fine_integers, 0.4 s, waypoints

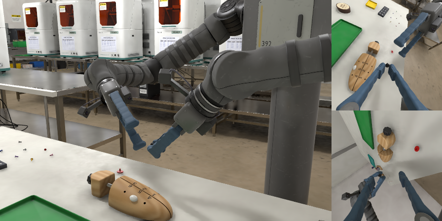R 579 -82 917, 8 87 -49, -46 -40 -79, 76. L 580 18 909, 19 -67 -71, -87 -45 19, 11. Camera 975 562 1160, -59 -77 -24, -79 61 0
57901,-8160,91708,-20120,5487,2065,7557,58047,1783,90924,21810,-12232,7254,1062

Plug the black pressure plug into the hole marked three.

60901,-8812,92203,-22095,8989,1560,7557,58876,1820,90869,26016,-5423,5463,0
